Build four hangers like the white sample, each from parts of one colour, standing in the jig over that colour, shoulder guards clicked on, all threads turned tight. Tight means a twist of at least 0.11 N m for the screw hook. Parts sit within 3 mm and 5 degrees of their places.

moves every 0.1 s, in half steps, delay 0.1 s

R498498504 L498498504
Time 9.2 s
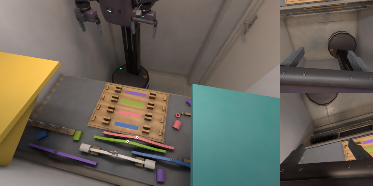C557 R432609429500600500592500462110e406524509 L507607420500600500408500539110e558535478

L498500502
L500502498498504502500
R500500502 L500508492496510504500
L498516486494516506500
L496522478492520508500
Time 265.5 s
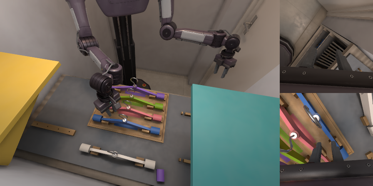C557 R464649320503599485427492432024e428610402 L632660390507596473538472412048e546612442

R461498526486522490500e493524560
R462506529486518490500e507524571
R466506525491512495500e507518556
R473504521496506499500e501508534 L498498501
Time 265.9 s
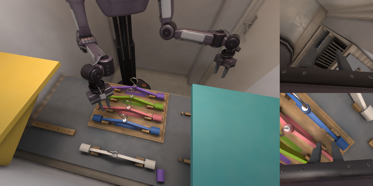C557 R457649325507597475418492443024e427614414 L632660390508596473537472412048e546612442

R485502510e502502513
Re504502499
R498500501
hold
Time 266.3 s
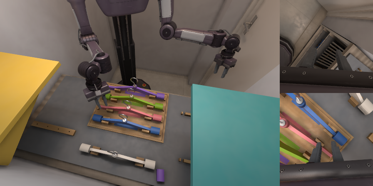C557 R453650328507596474416491446024e426615419 L632660390508596473537472412048e546612442

hold
B500502496
B499505488
B499508480
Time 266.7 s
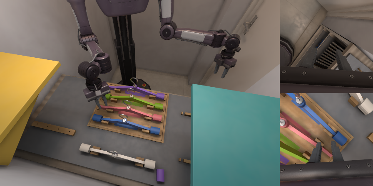C557 R453650328507596474416491446024e426615419 L632660389508596473537472411048e546612442

R499498502498500499500 B499511472
B499515464
B498518457
B498520451
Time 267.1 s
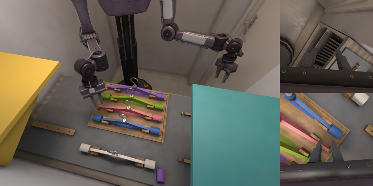C557 R446650332505596473412491453024e427615425 L629659378505596473529472409048e548612438

B498522444
B498525438
B498527434
B498529430
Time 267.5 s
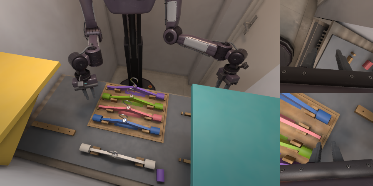C557 R431650344499596472405491472024e432615441 L620659353500596472511472405048e553612426

B498530426
B498531423
B498532421
B498532420
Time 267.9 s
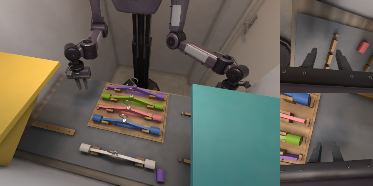C557 R419650359494596473401491491024e438615452 L606660329494596473491472404048e554612416

B498532419
B498532420
B498532422
B498531425
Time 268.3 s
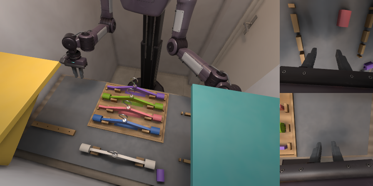C557 R408650380487596475402491516024e450615465 L582660305487596475468472409048e553612402

B498529427
B498528431
B498526436
B498524442
